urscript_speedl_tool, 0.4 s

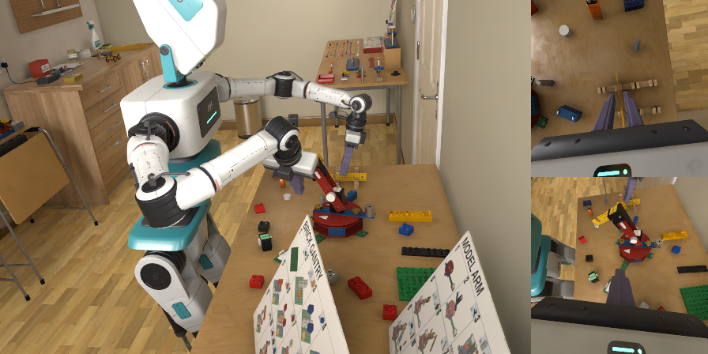R 29 585 1163, 13 82 56, 90 14 -41, 0. L 205 760 1621, -26 97 4, 17 1 99, 21. Base. Camera 1607, -4 42 91, 99 10 0

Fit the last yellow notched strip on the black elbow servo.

speedl(in_tool([0.000, 0.000, 0.000, 0.00, 0.00, 0.00]), a=5) # right
rq_move(247) # right
speedl(in_tool([-0.006, 0.001, 0.032, 0.00, 0.00, 0.00]), a=5) # left
rq_move(213) # left
set_base([0.000, 0.000, 0.000])
